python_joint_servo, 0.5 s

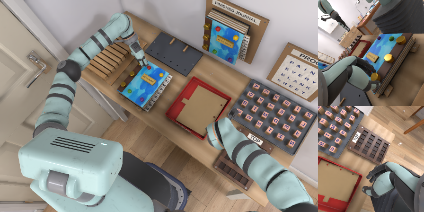R joints 134 74 -126 132 -88 59 -15, 394 -160 162, 29 64 -71, -28 -65 -71, 20, tips 13 23 104, 20 56 105, 5 56 105. L joints 65 51 -44 59 145 -115 -52, 550 274 65, 0 1 -100, 30 95 1, 22, tips 14 -21 105, 21 -55 105, 5 -55 104. Torso joints 242. Base. Camera 163 -223 1029, 24 29 -92, 54 -83 -12
right.servo_j([2.337, 1.290, -2.198, 2.309, -1.527, 1.032, -0.255])
right.gripper.move(0.020)
right.move_thumb(0.013, 0.023, 0.104)
right.move_index(0.020, 0.056, 0.105)
right.move_middle(0.005, 0.056, 0.105)
left.servo_j([1.132, 0.893, -0.763, 1.024, 2.528, -2.002, -0.916])
left.gripper.move(0.022)
left.move_thumb(0.014, -0.021, 0.105)
left.move_index(0.021, -0.055, 0.105)
left.move_middle(0.005, -0.055, 0.104)
torso.move(0.242)
base.move(0.000, 0.000, 0.000)

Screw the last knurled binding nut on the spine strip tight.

right.servo_j([2.338, 1.290, -2.198, 2.309, -1.528, 1.032, -0.254])
left.servo_j([0.919, 1.112, -0.702, 1.487, 2.083, -1.312, -0.352])
left.gripper.move(0.026)
left.move_thumb(0.013, -0.019, 0.105)
left.move_index(0.021, -0.058, 0.105)
left.move_middle(0.005, -0.058, 0.104)
